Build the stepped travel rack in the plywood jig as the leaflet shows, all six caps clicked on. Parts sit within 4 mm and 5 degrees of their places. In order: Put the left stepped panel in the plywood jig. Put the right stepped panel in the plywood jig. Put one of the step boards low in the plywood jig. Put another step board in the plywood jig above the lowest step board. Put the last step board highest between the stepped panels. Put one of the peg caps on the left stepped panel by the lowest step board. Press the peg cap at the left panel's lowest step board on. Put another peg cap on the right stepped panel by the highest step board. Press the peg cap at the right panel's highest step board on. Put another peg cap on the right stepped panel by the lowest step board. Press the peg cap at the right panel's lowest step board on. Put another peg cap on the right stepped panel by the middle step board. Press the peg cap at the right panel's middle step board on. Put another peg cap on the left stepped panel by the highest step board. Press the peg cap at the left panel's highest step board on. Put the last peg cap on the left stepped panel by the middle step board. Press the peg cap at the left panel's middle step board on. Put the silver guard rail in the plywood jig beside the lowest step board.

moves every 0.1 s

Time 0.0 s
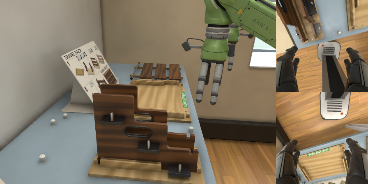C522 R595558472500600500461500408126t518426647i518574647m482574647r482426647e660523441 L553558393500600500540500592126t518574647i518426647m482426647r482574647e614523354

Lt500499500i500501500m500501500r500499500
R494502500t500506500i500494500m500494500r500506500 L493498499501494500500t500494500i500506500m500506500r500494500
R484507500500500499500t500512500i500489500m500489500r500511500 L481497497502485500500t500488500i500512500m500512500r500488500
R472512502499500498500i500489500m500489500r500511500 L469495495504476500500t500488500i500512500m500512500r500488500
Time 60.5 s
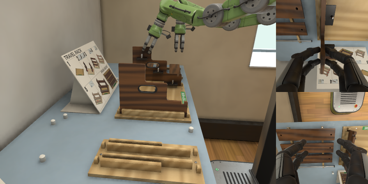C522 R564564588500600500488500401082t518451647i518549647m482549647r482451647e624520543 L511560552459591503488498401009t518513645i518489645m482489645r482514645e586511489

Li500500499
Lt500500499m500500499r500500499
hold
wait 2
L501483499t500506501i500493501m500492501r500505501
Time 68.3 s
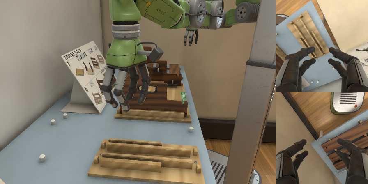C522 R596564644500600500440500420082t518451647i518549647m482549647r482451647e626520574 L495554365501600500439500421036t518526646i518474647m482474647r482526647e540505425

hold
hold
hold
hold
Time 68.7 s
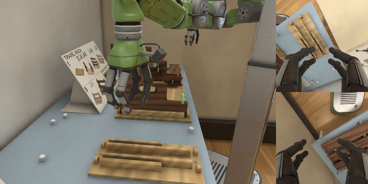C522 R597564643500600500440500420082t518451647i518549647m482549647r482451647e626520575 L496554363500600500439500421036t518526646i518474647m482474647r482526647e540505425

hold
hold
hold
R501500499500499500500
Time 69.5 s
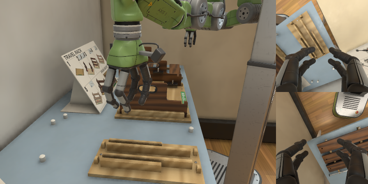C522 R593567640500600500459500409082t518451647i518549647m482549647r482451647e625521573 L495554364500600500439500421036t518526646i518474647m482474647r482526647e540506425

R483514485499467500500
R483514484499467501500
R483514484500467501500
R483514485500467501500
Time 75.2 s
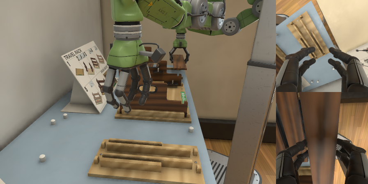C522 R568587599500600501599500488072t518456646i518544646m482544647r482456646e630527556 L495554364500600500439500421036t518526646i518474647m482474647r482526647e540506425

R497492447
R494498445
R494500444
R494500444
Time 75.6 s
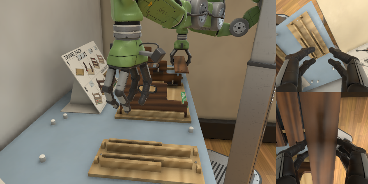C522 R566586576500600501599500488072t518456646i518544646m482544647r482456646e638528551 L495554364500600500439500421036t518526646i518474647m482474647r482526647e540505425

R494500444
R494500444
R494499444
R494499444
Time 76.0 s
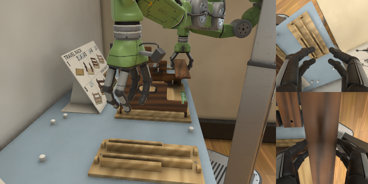C522 R563586552501600501599499488072t518456646i518544646m482544647r482456646e640530552 L495554364500600500439500421036t518526646i518474647m482474647r482526647e540505425

R494500444
R493500447
R493499451
R493499457498500500500
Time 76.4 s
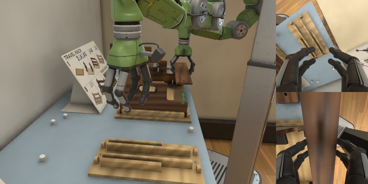C522 R560586531501600501599499488072t518456646i518544646m482544647r482456646e635532552 L495554364500600500439500421036t518526646i518474647m482474647r482526647e541505425

R492500463
R490500466498500501500
R488500468498500501500
R486500468
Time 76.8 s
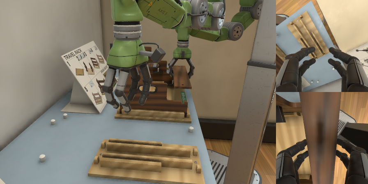C522 R556586517500600499599500488072t518456646i518544646m482544647r482456646e627533549 L495554364500600500439500421036t518526646i518474647m482474647r482526647e541505425

R485501468498500500500
R485501469497500501500
R485500470497500501500
R486500472
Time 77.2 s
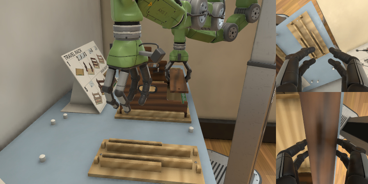C522 R549587503500600497599499488072t518456646i518544646m482544647r482456646e618534543 L495554364500600500439500421036t518526646i518474647m482474647r482526647e541505425

R488500475498500501500
R493499486
R498499495
hold
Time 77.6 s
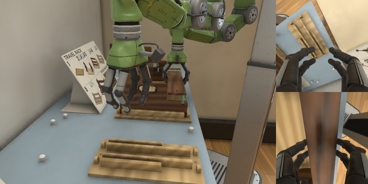C522 R546587498500600496599500488072t518456646i518544646m482544647r482456646e613533539 L495554364500600500439500421036t518526646i518474647m482474647r482526647e541505425

hold
R501505501
R500510501
R499510503500500501500
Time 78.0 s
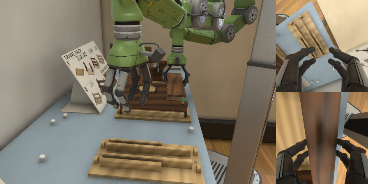C522 R546590498500600495599500488072t518456646i518544646m482544647r482456646e613534540 L495554364500600500439500421036t518526646i518474647m482474647r482526647e541505425

R499507504
R500507504502499501500
R500507502504500500500
R500509500503500500500
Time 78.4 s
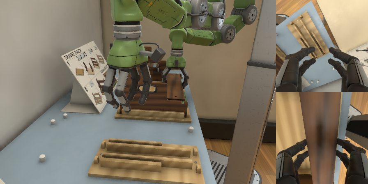C522 R546594499499600499599501488072t518456646i518544646m482544647r482456646e613535539 L495554364500600500439500421036t518526646i518474647m482474647r482526647e541505425

R500510499502500500500
R501507500
hold
hold
hold
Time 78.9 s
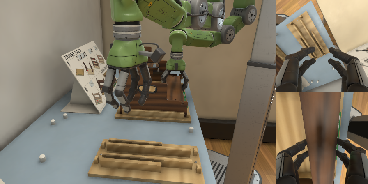C522 R546597499499600500599501489072t518456646i518544646m482544647r482456646e613536539 L495554364500600500439500421036t518526646i518474647m482474647r482526647e541505425

R501504500
R500509500
R501510500
R501509501
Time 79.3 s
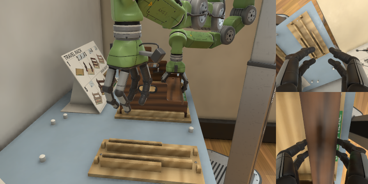C522 R545600499499600500599501488072t518456646i518544646m482544646r482456646e612537539 L495554364500600500439500421036t518526646i518474647m482474647r482526647e541505425

R501511501
R501513501
R501509500
hold
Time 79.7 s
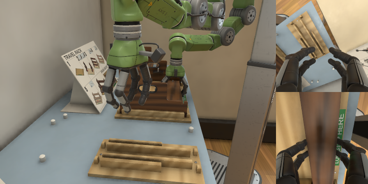C522 R545604499499600500599501489072t518456646i518544646m482544646r482456646e612538539 L495554364500600500439500421036t518526646i518474647m482474647r482526647e541505425

hold
R501500501
Rt500515499i500477497m500477497r500523497
Rt500501500i500498500m500498500r500502500
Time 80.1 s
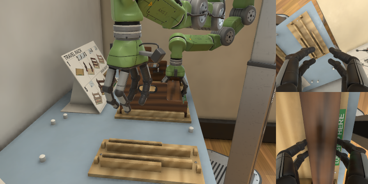C522 R545604499499600500599501489072t518456646i518544646m482544647r482456646e612538539 L495554364500600500439500421036t518526646i518474647m482474647r482526647e541505425

Rt500499500i500501500m500501500r500499500
Rt500499500i500501500m500501500r500499500
Rt500498500i500501500m500501500r500499500
Rt500498500i500502500m500502500r500498500
Rt500497500i500503500m500503500r500497500
R501500500i500503500r500497500
Ri500502500r500498500
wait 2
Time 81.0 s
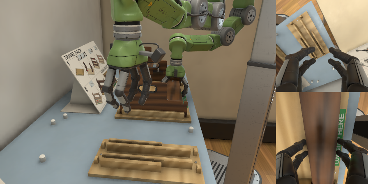C522 R545605499499600500599501489082t518451647i518549646m482549646r482451647e612538539 L495554364500600500439500421036t518526646i518474647m482474647r482526647e541505425

hold
R502485503
R505472508499500501500
R512471521498500505500
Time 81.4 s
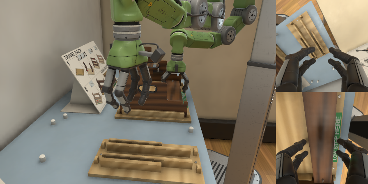C522 R546597501498600499599502489082t518451647i518549646m482549646r482451647e614537540 L495554364500600500439500421036t518526646i518474647m482474647r482526647e541505425

R521478536497500508500e540500526
R525484546497500508500e549500529
R525486550498500508500e549499526
R522489552500500506500e545497519 Le499501499
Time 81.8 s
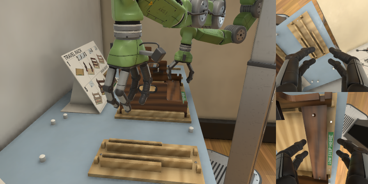C522 R556590520486599494598514488082t518451647i518549646m482549646r482451647e633537551 L496554364500600500439500421036t518526646i518474647m482474647r482526647e541505425

R519490552501500505500
R515491553503500503500
R513492554504500501500
R508493556504500500500e512499493
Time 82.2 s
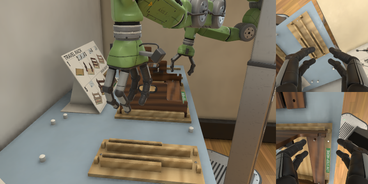C522 R561587542482598497598518489082t518451647i518549646m482549646r482451647e647535554 L495554364500600500439500421036t518526646i518474647m482474647r482526647e541505425

R503495557503500499500
R497498557503500498500
R492499557503500497500
R489501556502500496500
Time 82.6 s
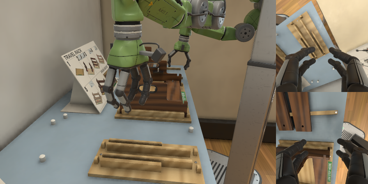C522 R559586565485599499598515489082t518451647i518549646m482549646r482451647e645535551 L496554364500600500439500421036t518526646i518474647m482474647r482526647e541505425

R486502556501501496500
R483503556501501496500
R483504555501500496500
R482504554501500496500
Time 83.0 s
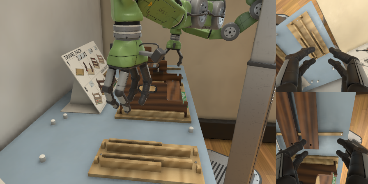C522 R552587588491600499599509489082t518451647i518549646m482549646r482451647e629534555 L495554364500600500439500421036t518526646i518474647m482474647r482526647e541505425

R481504554501500496500
R480504553501500496500
R481505552501500496500
R483508547501500496500
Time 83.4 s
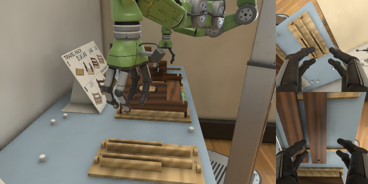C522 R543590609498600499599502489082t518451647i518549646m482549646r482451647e612531567 L495554364500600500439500421036t518526646i518474647m482474647r482526647e541505425

R487513538501500497500
R493519523
R498523511
R501516503
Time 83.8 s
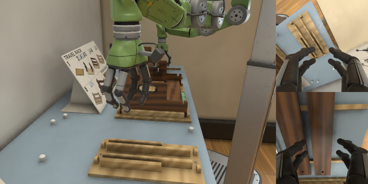C522 R540598618500600499599500489082t518451647i518549646m482549646r482451647e603531574 L495554364500600500439500421036t518526646i518474647m482474647r482526647e541505425

R501506500
hold
R501500500
R501502501
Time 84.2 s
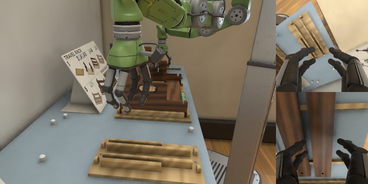C522 R540599618500600500599500489082t518451647i518549646m482549646r482451647e604531574 L495554364500600500439500421036t518526646i518474647m482474647r482526647e541505425

R501510501
R501519500
R502524500
R501522500501500500500
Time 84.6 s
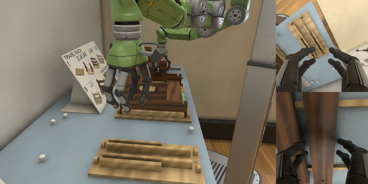C522 R540607618500600500599500489082t518451647i518549646m482549646r482451647e603533575 L495554364500600500439500421036t518526646i518474647m482474647r482526647e541505425

R501514500
hold
hold
hold
Rt500504500i500497500m500497500r500503500
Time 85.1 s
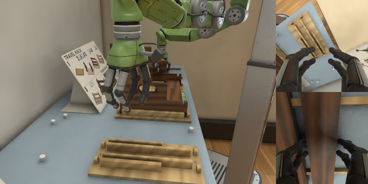C522 R540609618500600501599500489082t518451647i518549646m482549646r482451647e603534575 L495554364500600500439500421036t518526646i518474647m482474647r482526647e541505425

Rt500506500i500495500m500495500r500505500
Ri500495500m500495500
Ri500495500m500495500r500505500
Rt500504500i500491500m500491500r500509500
Rt500518498i500470496m500471496r500529496
Rt500532494i500453487m500453487r500547487
Rt500536491i500449482m500449482r500552482
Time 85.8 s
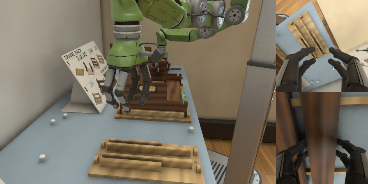C522 R540609618500600501599500489071t518456646i518543646m482543647r482456647e603534575 L495554364500600500439500421036t518526646i518474647m482474647r482526647e541505425

Ri500450483m500450483
Rt500534492i500451484m500451484r500550484
Rt500532493i500453486m500453486r500547485
Rt500530494i500456487m500456487r500545487
Rt500528494i500457488m500457488r500543488
R501497500i500458489m500459489r500542489
R502485500t500527495i500459489
R502471499
R504460496
